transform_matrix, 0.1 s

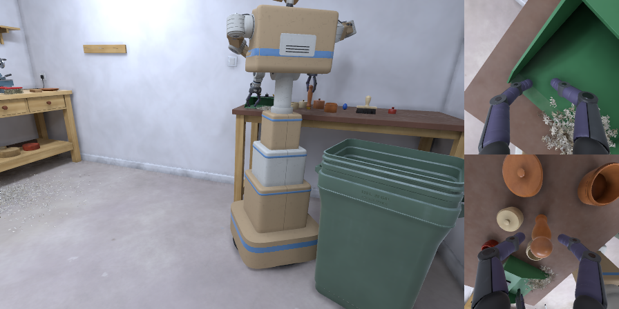R 314 -354 996, -1 0 -100, -100 3 1, 56, tips 0 -36 146, 0 36 147. L 419 43 879, 31 5 -95, 16 -99 0, 30, tips 0 24 146, 0 -23 147. Base. Camera -1359 620 1116, 92 -22 -32, -23 -97 2
right matrix: -0.031 -1.000 -0.006 0.314 -1.000 0.031 -0.003 -0.354 0.004 0.005 -1.000 0.996; gripper: 0.056; thumb: 0.000 -0.036 0.146; index: 0.000 0.036 0.147
left matrix: 0.937 0.159 0.311 0.419 0.150 -0.987 0.054 0.043 0.316 -0.004 -0.949 0.879; gripper: 0.030; thumb: 0.000 0.024 0.146; index: 0.000 -0.023 0.147
base: 0.000 0.000 0.000

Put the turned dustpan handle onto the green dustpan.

right matrix: -0.032 -0.999 0.001 0.314 -0.999 0.032 -0.002 -0.354 0.002 -0.001 -1.000 0.970
left matrix: 0.939 0.159 0.306 0.418 0.150 -0.987 0.054 0.044 0.310 -0.004 -0.951 0.873; gripper: 0.042; thumb: 0.000 0.026 0.147; index: 0.000 -0.031 0.149
